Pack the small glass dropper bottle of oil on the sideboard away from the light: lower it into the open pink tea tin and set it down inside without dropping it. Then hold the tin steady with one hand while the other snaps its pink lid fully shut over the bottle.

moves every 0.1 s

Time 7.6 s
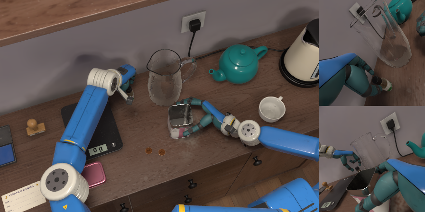C564 R520804389407534486485500599093t515493624i521600625m504601625e637763332 L474802417500600500458500409022t515479625i515427626m506457574e442747316

R494519497t500507501i500496501m500499500
R496513498t500501500i500501500
R497507498t500506501i500496501m500497500
R499502499t500511501i500493501m500495500
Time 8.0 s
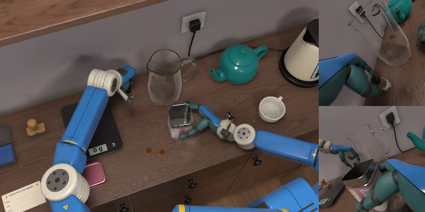C564 R519810388407534486485500599087t515497625i521598626m504600625e634769331 L474802417500600500458500409023t515479625i515427626m506457574e442747316

Rt500499500i500501500m500499500
Rt500494499i500503499
Rt500499499i500500499m500495500 Lt500493500i500506500
Rt500501499i500498499m500495500
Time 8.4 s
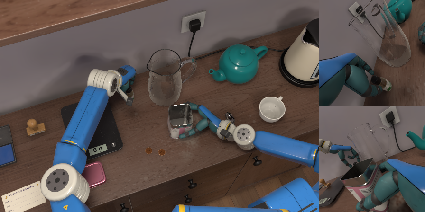C564 R519810388407534486485500599084t515498625i521596626m504597625e634769331 L474802417500600500458500409021t515478625i515428626m506457574e442747316

Rt500503500i500497500m500495500 Lt500493500i500506500
Rt500504500i500496500m500495500 Lt500494500i500506500
Ri500496500m500495500 Lt500495500i500506500
Rt500504500i500496500m500495500 Lt500494499i500507499
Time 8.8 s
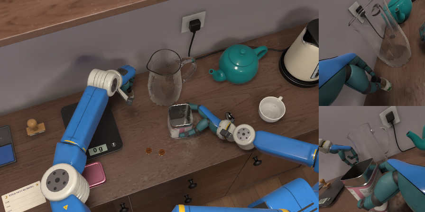C564 R519810388407534486485500599073t515503625i521591626m504590625e634769331 L474802417500600500458500409010t515470625i515435626m506457574e442747316

Rt500503500i500496500m500501500 Lt500495498
Rt500499500i500496500 Lt500489497i501511497m500500498
Rt499500500i500501500m500499500 Lt501484495i502516495m500500497
Rt500507500i500497500m500496500 Lt501484495i503516494m500500497
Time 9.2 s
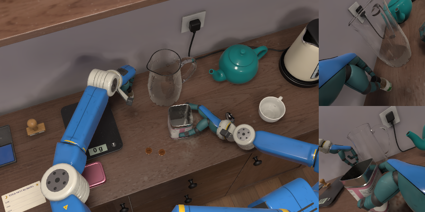C564 R519810388407534486485500599073t515502625i521589626m504591625e634769331 L474802417500600500458500409008t515469625i515436626m506456572e442747316

Rt500514500i500493500m500494500 Lt502482494i503517494m500500497
Rt501517499i500490500m500494499 Lm500500497
R499499499t501516500 Lt501483495m500500497
Rt501517499i500489500m500493499 Lm500500497
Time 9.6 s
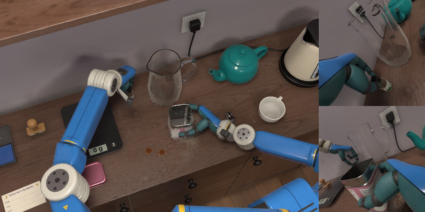C564 R519810388407534486485500599069t515505624i521589625m504589625e634769331 L474802417500600500458500409008t515469624i516437625m506456569e442747316

hold
Lm500500497
hold
Lm500500497
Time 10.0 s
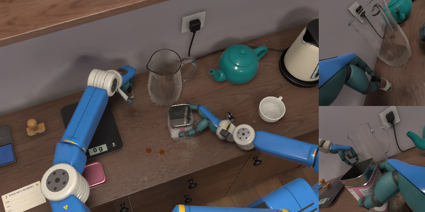C564 R518810388407534486485500599069t515505624i521589625m504589625e634769331 L474802417500600500458500409008t515469625i516437625m506456565e442747316

L500494499
L500488499
L499476499500501500500t502483495m500499499
L499462498e496480503
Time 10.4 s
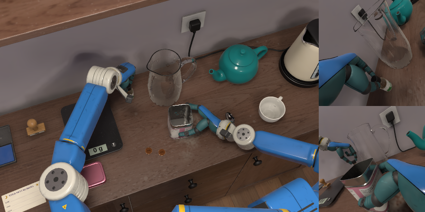C564 R518810388407534486485500599069t515505624i521589625m504589625e634769331 L474797417500600500457500410008t515469625i515437625m506456563e441746316

L502451495e492475501
L506447490500501500500e489473499
L513451480499503499500
L520461469499504499500
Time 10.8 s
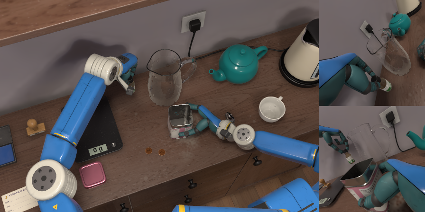C564 R518810388407534486485500599069t515505624i521589625m504589625e634769331 L478778413500600500455500411008t515469625i515437625m506455563e436736315

L528472462500504500500
L534479460500504500500
L540482463500504500500
L544484468499505499500e501492501
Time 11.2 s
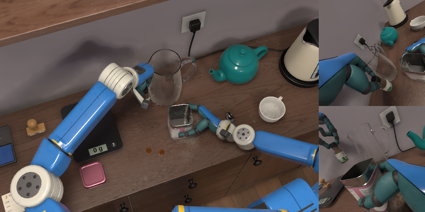C564 R518810388407534486485500599069t515505624i521589625m504589625e634769331 L491770398500600500450500413008t515469625i515437625m506455563e429732311

L548484474499505499500e510490507
L550484479499505500500e516488511
L550486483500505500500
L547491485500504500500
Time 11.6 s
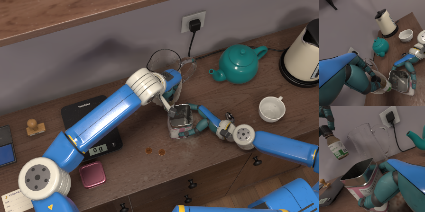C564 R518810388407534486485500599069t515505624i521589625m504589625e634769331 L511765390500600500444500417008t515469625i515437625m506455563e434728315

L534499489500503499500
L517507493
L504509497
hold
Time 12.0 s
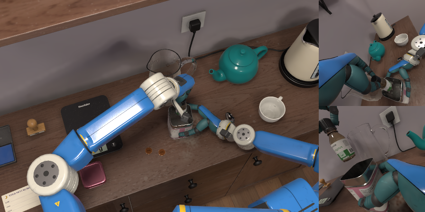C564 R518810388407534486485500599069t515505624i521589625m504589625e634769331 L518767388500600500443500418008t516469625i515437625m506455563e438729317

hold
hold
L500503498
L500510498
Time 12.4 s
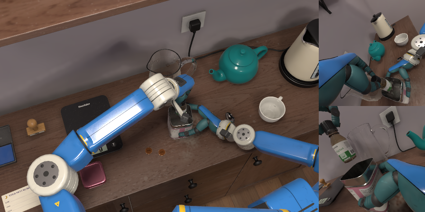C564 R518810388407534486485500599069t515505624i521589625m504589625e634769331 L518769388501600500443500418008t516469625i515437625m506455563e438730317

L500520498
L500529498500500501500
L500535498
L500537498
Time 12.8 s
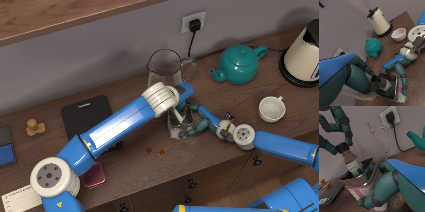C564 R518810388407534486485500599069t515505624i521589625m504589625e634769331 L518781388500600499443499418008t516469625i515437625m506455563e438735317

L499538498e501519498
L499538499e502519498
L499535499e502517498
L500531498
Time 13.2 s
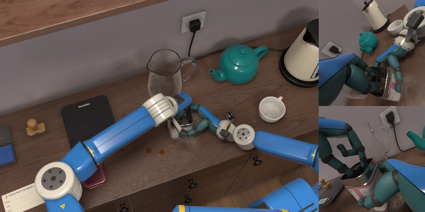C564 R518810388407534486485500599069t515505624i521589625m504589625e634769331 L518796388500600499443499418008t516469625i515437625m506455563e439743316

L500522498
L500513499
L499506499
L499503499
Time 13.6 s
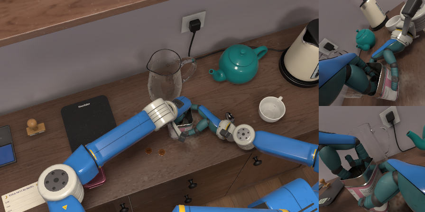C564 R518810388407534486485500599069t515505624i521589625m504589625e634769331 L518801388500600499443499418008t516469625i515437625m506455563e439747315

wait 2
Lt500491498i501509498
Lt500500501i500501500
Lt500502500i500498500
Lt500504500i500496500
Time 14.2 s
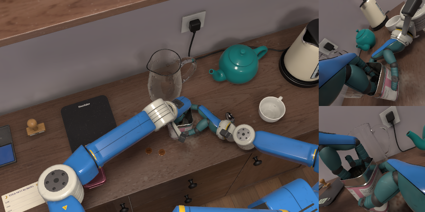C564 R518810388407534486485500599069t515505624i521589625m504589625e634769331 L518802388500600500443500418011t515471625i515436626m506455563e439747315

Lt500503499
L500500498
hold
Lt500503500
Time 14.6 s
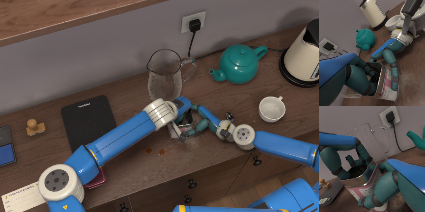C564 R518810388407534486485500599069t515505624i521588625m504589625e634769331 L518802388500600500443499418012t515471624i515433626m506455563e439747315

L499498498t500504501
L499497498t500505501
L499492499t501505501
L500485499t501505500
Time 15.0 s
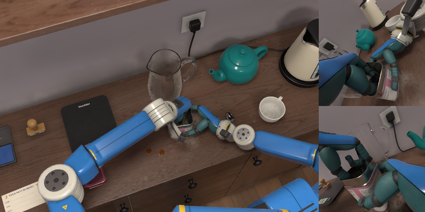C564 R518810388407534486485500599069t515505624i522588625m504589625e634769331 L518801388500600499443499418014t515473625i515433626m506455563e439747315

L500476499
L500468498
L494465495501501500500t500512500i500489500m500501505
L485465491501504500500t500521500i500477500m500502507
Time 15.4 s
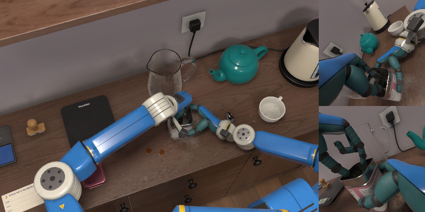C564 R518810388407534486485500599069t515505624i521588625m504589625e634769331 L517791387500600500443500418022t516479625i515430626m506456564e438741315

L473476483500507500500t500522500i500476500m500502507
L461493476499510500500i500485499m500500506
L452507470499512500500m500499504e459505469
Rt502517500i498490500 L449512469500513499500m500499503e459508464
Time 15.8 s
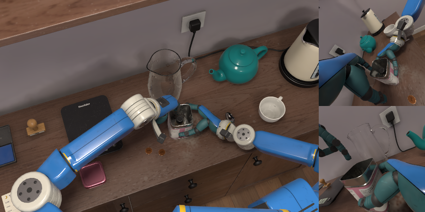C564 R518810388407534486485500599069t515505624i521588625m504589625e634769331 L503786380499600500433500426054t516501625i515407625m506457572e424740307

L449512469500513500500e462507462
L449513469500513500500m500500501e466508461
L450512469499513500500
L449513469499513500500
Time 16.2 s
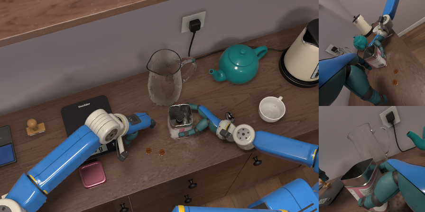C564 R518810388407534486485500599069t516505625i520588625m504589625e634769331 L483792368500600501421500439055t516501625i515406625m506457574e410743292

L449512469499513500500
L449512469499513500500
L449512469500513500500
L450512469500513500500e486502465
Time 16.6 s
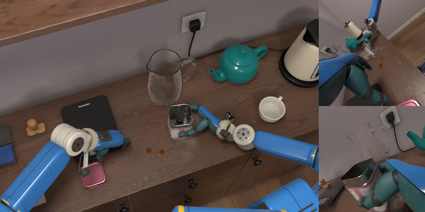C564 R518810388407534486485500599069t516505625i520588625m504589625e634769331 L463797357500600500411500454055t516501625i515406625m506457574e401746276

L453515471500512500500e489501469
L458518475499510501500
L471521482499507501500
Rt500517499i500490500 L485519491500504500500
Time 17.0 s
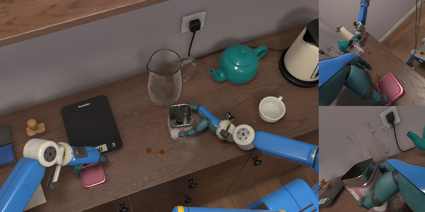C564 R518810388407534486485500599069t516505625i520588625m504589625e634770331 L447804347500600500406500466055t516501625i515406625m506457574e398747265

L496513496
L500506499
hold
hold
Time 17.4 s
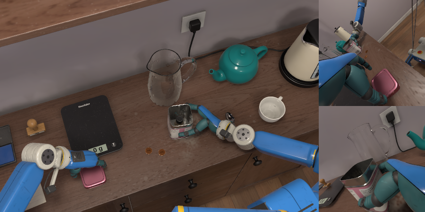C564 R518810388407534486485500599068t515505624i521588625m504589625e634769331 L446808347500600500405500468055t516501625i515406625m506457574e398749264

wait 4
L501499500
hold
hold
hold
Li500499500m500500501
Lt500502500i502496500m499499512
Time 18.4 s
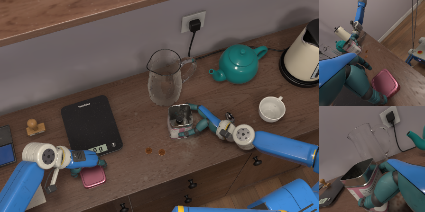C564 R518810388407534486485500599068t515505624i521588625m504589625e634769331 L446808347500600500405500468055t516501625i515406625m506457574e398749265

Lt500506499i505493500m499490532
Lt500509499i506491500m499462546
Lt500509499i506494500m501441536
Li504496499m501456517
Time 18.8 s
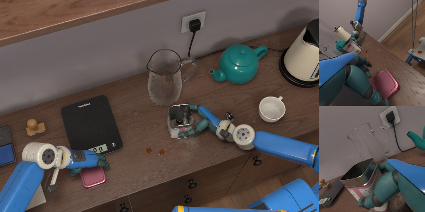C564 R518810388407534486485500599068t515505624i521588625m504589625e634769331 L446808347500600500405500468079t515509624i521397625m505434618e398749265

Lm501475502
Lm501489500
Lm500493500
hold
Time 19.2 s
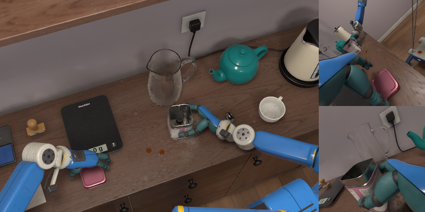C564 R518810388407534486485500599068t515505624i521588625m504589625e634769331 L446808347500600500405500468096t516512623i523398626m506395626e398749265

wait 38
Rt499516500i500490500m500493500
hold
hold
hold
hold
hold
hold
hold
hold
hold
hold
hold
hold
hold
hold
hold
hold
hold
hold
hold
hold
hold
Rt500517499
Lt499495502i501500500m500502500
L500501499i501501500m500505500
L500504499
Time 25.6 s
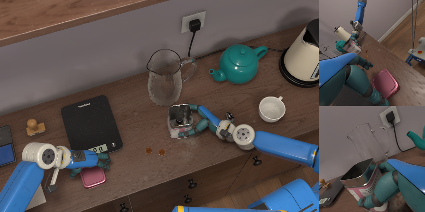C564 R518810388407534486485500599068t515505624i521588625m504589625e634769331 L446808347500600500405500468096t515510624i524400626m506395626e398749265

L501509499i500496499m500499500
L501514499t500492502i500499500m500502500
L500518499t501500500i500496499m500499500
L500519499t500493501i499500500m500504500
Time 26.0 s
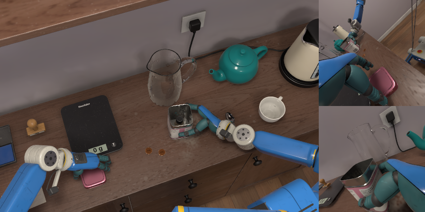C564 R518810388407534486485500599068t515505624i521588625m504589625e634769331 L446813347500600500405500468089t515503625i524400626m506398626e399752265

L500516499t500487502i500504501m500507500
L500511498t500481502i500508502m500510500
L500506499t500508498i501498499m500498499
L500503499t500514497i500495498m500496500
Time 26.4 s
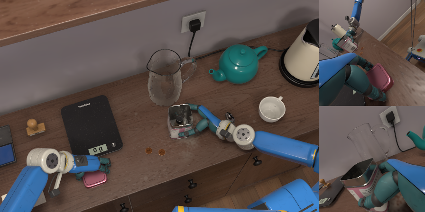C564 R518810388407534486485500599068t515505624i521588625m504589625e634769331 L446818347500600500405501468080t515497626i524402627m506403625e400754265

L500502499499500501500t500515497i500493498m500495500
Lt500503499i500495498m500502500
Lt500495500i500500499m500504500
Lt500494501i500504500m500505500
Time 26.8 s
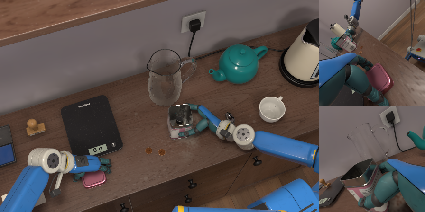C564 R518810388407534486485500599069t515505624i521588625m504589625e634769331 L446819347500600499405499468092t515507624i524399625m506402625e400755265

Li500505500m500505500
Li500505500m500505500
Li500504500m500505500
Lt500499499i500504500m500505500
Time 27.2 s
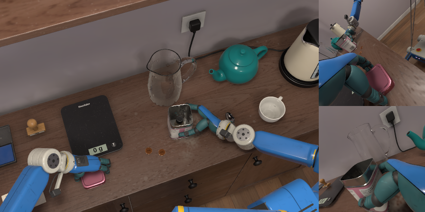C564 R518810388407534486485500599069t515505624i521588625m504589625e634769331 L446819347500600499405499468082t515503625i523406625m506407625e400755265

Lt500497499i500504500m500505500
Lt500502500i500504500m501500500
Lt500502500i500505500
Li500505500m500499500
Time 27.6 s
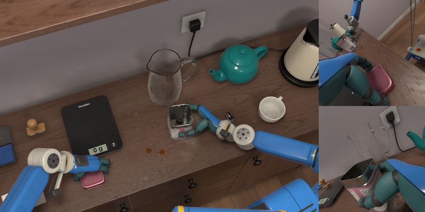C564 R518810388407534486485500599069t515505624i521588625m504589625e634769331 L446819347500600499405499468081t515506624i523410625m507409625e400755265

Lt500497501i501500500m500501500
Lt501482502i500505500m500508499
Lt501468501i499512500m500514498
Rt501517499 Lt502463499i498518499m499517497
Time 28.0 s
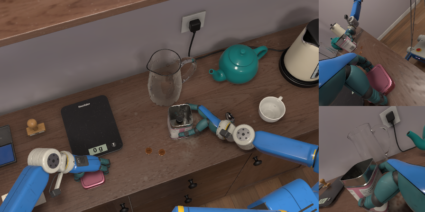C564 R518810388407534486485500599069t515505624i521588625m504589625e634769331 L446819347500600499405499468076t515502625i524410625m507410625e400755265

hold
Li499519499m499518497
Lt501465498
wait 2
L500491499
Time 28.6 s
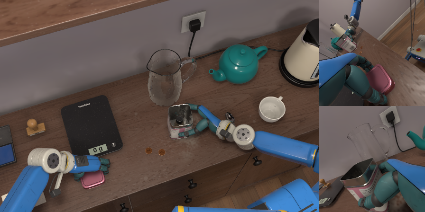C564 R518810388407534486485500599069t515505624i521588625m504589625e634769331 L446819347500600499405499468076t515501625i524411625m506411625e400755265

L500481499
L504466501e496483502
L511456502e496479505
L527458507501502499500e500483514
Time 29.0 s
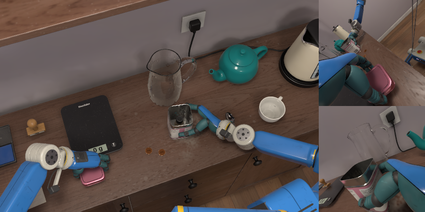C564 R518810388407534486485500599068t515505624i521588625m504589625e634769331 L448808347499600500405499468076t515501625i524411625m506411625e398749266

L542468512502503499500
L552477516502504499500
L555480517502504498500
L555482519502504498500
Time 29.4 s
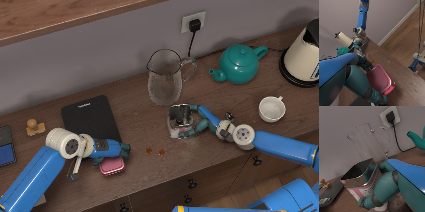C564 R518810388407534486485500599069t515505624i521588625m504589625e634769331 L466798353501600502404501472076t515501625i524411625m506411625e402747277

L553482521502504498500e521497541
L551481526502504499500
L549481528502503499500
L547481531502503499500
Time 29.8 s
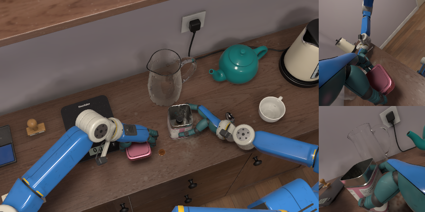C564 R518810388407534486485500599069t515505624i521588625m504589625e634769331 L484792361503600504403503477076t515501625i524411625m506411625e412746293

L545482534503503499500
L544481536503504499500
L543481537502504498500e543490538
L543481537502503498500
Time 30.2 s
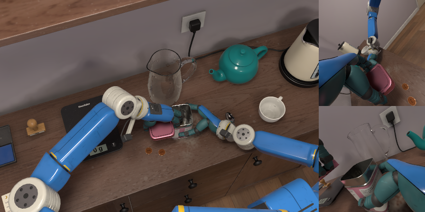C564 R518810388407534486485500599069t515505624i521588625m504589625e634769331 L503785375504600506402505482076t515501625i524411625m506411625e427743309

L540485535503503499500
L528499523t500466498m501517498
L513513511
L502517502
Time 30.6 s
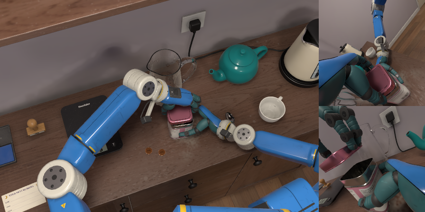C564 R519810388407534486485500599069t515505624i521588625m504589625e634769331 L517783387505600507401506485076t514501625i524411625m507411625e441742317

L499512499
L499505499t503466499i498519499
hold
hold
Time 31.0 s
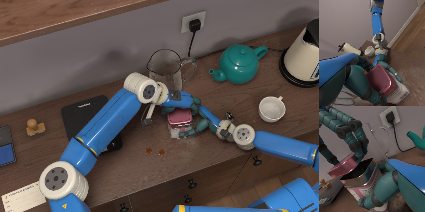C564 R518810388407534486485500599068t515505624i521588625m504589625e634769331 L517787387506600508401507485076t514501625i524411625m507411625e442744317

hold
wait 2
L498498498
hold
hold
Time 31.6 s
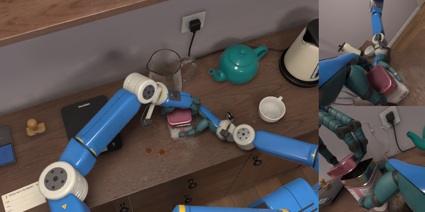C564 R518810388407534486485500599068t515505624i521588625m504589625e634769331 L517787387506600508401507485076t514501625i524411625m507411625e441744317

Lt504466499m499517498
hold
hold
L502503499500499499500
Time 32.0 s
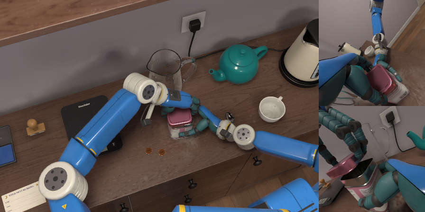C564 R518810388407534486485500599068t515505624i521588625m504589625e634769331 L517787387506600508401507485076t516502625i524411625m507411625e441744317

L505507500499499499500
L504509500
L503506500
L502503500
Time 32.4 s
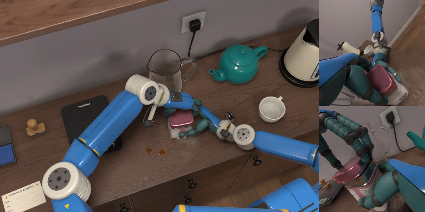C564 R518810388407534486485500599068t515505624i521588625m504589625e634769331 L518790387506600507402507484076t516502625i524411625m507411625e443746317

L502500501t501465499i498519499
L501499502
L501499502
L501500501499500501500
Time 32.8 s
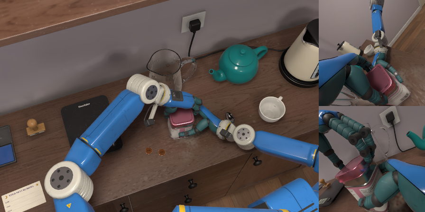C564 R518810388407534486485500599068t515505624i521588625m504589625e634769331 L519791389506600507402507484076t516502625i524412625m507412625e444746317

L501501500497500503500
L501501500495500504500t500465499
L501501499495500503500
L500502498497499502500
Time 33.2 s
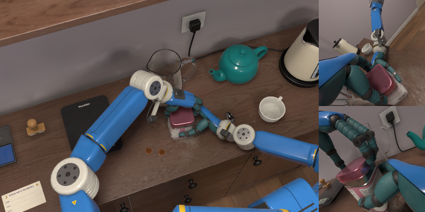C564 R519810388407534486485500599068t515505624i521588625m504589625e634769331 L519792389502600501401502484076t516502625i524412625m507412625e448745319

L499502498498499501500
L498501498499500501500
hold
hold
hold
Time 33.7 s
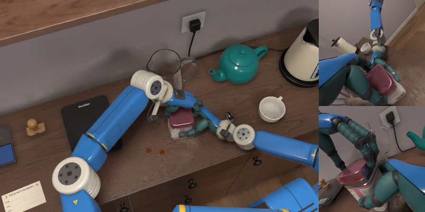C564 R518810388407534486485500599068t515505624i521588625m504589625e634769331 L519793388501600500401501484076t515502625i523412625m507412625e449745319

L500500498
L500501498
L500504499
L500507499
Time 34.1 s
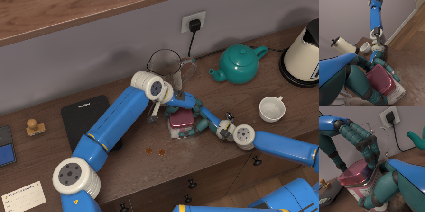C564 R518810388407534486485500599068t515505624i521588625m504589625e634769331 L519794388501600500401501484076t515502625i523412625m507412625e449745319

L500509499
L499510498
L499511498
Le501502500
